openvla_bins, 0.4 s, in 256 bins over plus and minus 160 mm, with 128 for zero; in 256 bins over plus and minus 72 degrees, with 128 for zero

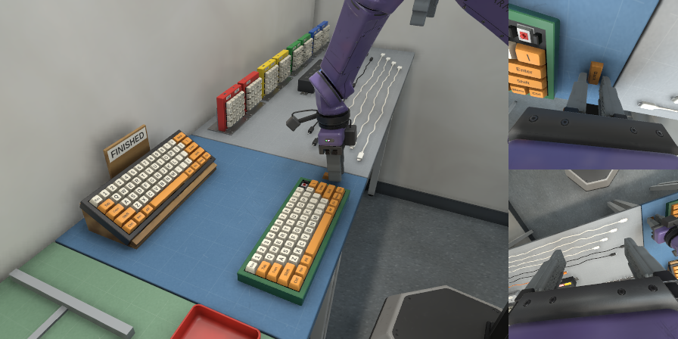R 377 -343 819, 0 83 56, -54 47 -70, 94. L 189 6 848, 16 85 51, 36 -53 77, 22. Camera 1320, 0 -83 -56

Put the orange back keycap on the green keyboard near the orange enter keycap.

128 128 128 128 128 128 255 128 127 128 128 128 128 30
